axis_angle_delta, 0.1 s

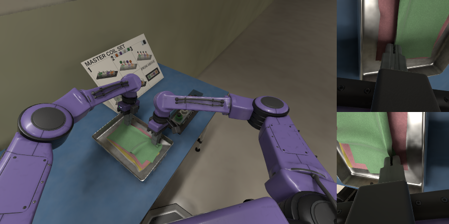R 434 -21 36, -25 28 -93, 62 -69 -38, 2. L 568 100 36, -26 27 -93, -62 69 37, 2. Base. Head -12 50. Camera 125 -16 604, 63 -13 -77, -21 -98 0

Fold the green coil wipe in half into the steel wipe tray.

right position: 0.1 -0.2 -0.1; rotation: -0.95 -0.32 0.06 0.4; gripper: 0.0
left position: 0.1 0.0 0.0; rotation: 0.02 -0.99 -0.15 0.4; gripper: 0.1
base: 0.0 0.0 0.0
